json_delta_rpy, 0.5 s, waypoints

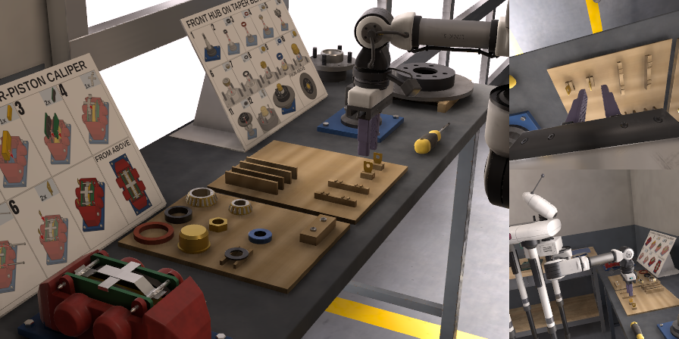R 619 -262 957, 0 1 -100, -11 99 1, 27. Base. Camera -45 1046 1536, 53 -75 -40, -82 -58 0

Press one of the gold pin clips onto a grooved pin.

{"arm": {"position": {"x": 1.2, "y": -14.5, "z": -8.1}, "rotation": {"roll": -0.2, "pitch": -0.1, "yaw": 0.0}}}
